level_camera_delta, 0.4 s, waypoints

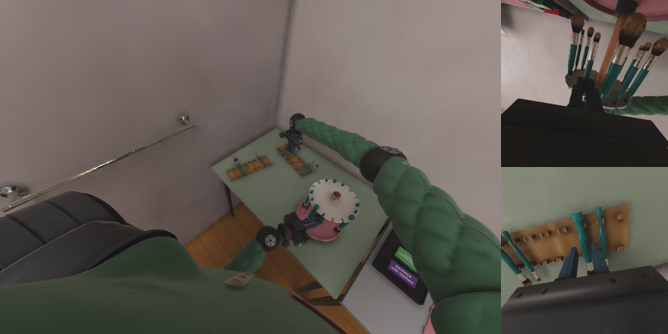R 260 755 782, 0 100 0, -49 0 87, 25. L 260 635 255, 95 0 31, -31 0 95, 8. Base. Camera 1565, 0 77 64, 100 0 0

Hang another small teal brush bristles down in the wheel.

R498521499 L510504512500500500499 B500500500
